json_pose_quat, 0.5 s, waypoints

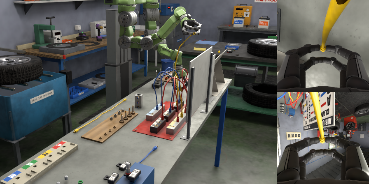R 627 -334 478, 64 -68 -35, 73 69 -1, 9, tips 18 -13 131, 18 12 131, -18 5 129, -18 -5 129. L 506 -160 29, 24 -13 -96, -94 -28 -20, 9, tips 18 13 130, 18 -12 131, -18 -4 130, -18 6 130. Base. Camera 1141 -2070 720, -43 84 -34, 89 46 1
{"right": {"position": [0.627, -0.334, 0.478], "rotation": [0.523, 0.322, 0.755, -0.230], "gripper": 0.009, "thumb": [0.018, -0.013, 0.131], "index": [0.018, 0.012, 0.131], "middle": [-0.018, 0.005, 0.129], "ring": [-0.018, -0.005, 0.129]}, "left": {"position": [0.506, -0.160, 0.029], "rotation": [0.021, -0.787, 0.601, -0.138], "gripper": 0.009, "thumb": [0.018, 0.013, 0.130], "index": [0.018, -0.012, 0.131], "middle": [-0.018, -0.004, 0.130], "ring": [-0.018, 0.006, 0.130]}, "base": [0.000, 0.000, 0.000]}

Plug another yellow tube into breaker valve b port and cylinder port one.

{"right": {"position": [0.653, -0.335, 0.445], "rotation": [0.393, 0.463, 0.757, -0.243], "gripper": 0.000, "thumb": [0.019, 0.004, 0.120], "index": [0.022, -0.014, 0.111], "middle": [-0.018, -0.016, 0.112], "ring": [-0.018, 0.017, 0.112]}, "left": {"position": [0.504, -0.129, 0.081], "rotation": [0.010, -0.813, 0.565, -0.141], "gripper": 0.000, "thumb": [0.018, -0.005, 0.119], "index": [0.018, 0.015, 0.111], "middle": [-0.018, 0.021, 0.110], "ring": [-0.018, -0.019, 0.110]}}
